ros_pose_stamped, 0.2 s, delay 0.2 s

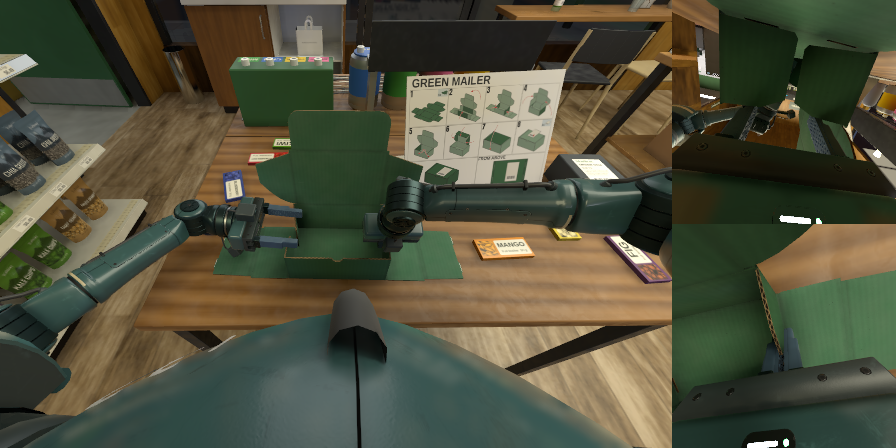R 463 -86 26, 32 1 -95, 5 -100 0, 3. L 445 113 90, 2 -99 -11, 100 2 2, 70. Base. Head 3 50. Camera 104 4 516, 64 4 -77, 6 -100 0
right_pose: {position: {x: 0.4628, y: -0.0862, z: 0.0263}, orientation: {x: -0.987, y: -0.024, z: -0.160, w: 0.004}}
right_gripper: {position: 0.0033}
left_pose: {position: {x: 0.4451, y: 0.1127, z: 0.0903}, orientation: {x: 0.526, y: 0.530, z: -0.461, w: 0.480}}
left_gripper: {position: 0.0702}
base: {forward: 0.0000, left: 0.0000, turn_left: 0.000}
head: {pan: 0.057, tilt: 0.875}

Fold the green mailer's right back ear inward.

right_pose: {position: {x: 0.4607, y: -0.0893, z: 0.0034}, orientation: {x: -0.987, y: -0.026, z: -0.157, w: 0.005}}
right_gripper: {position: 0.0052}
left_pose: {position: {x: 0.4471, y: 0.1152, z: 0.0806}, orientation: {x: 0.523, y: 0.543, z: -0.458, w: 0.471}}
left_gripper: {position: 0.0711}
base: {forward: 0.0001, left: 0.0000, turn_left: 0.000}
head: {pan: 0.056, tilt: 0.874}
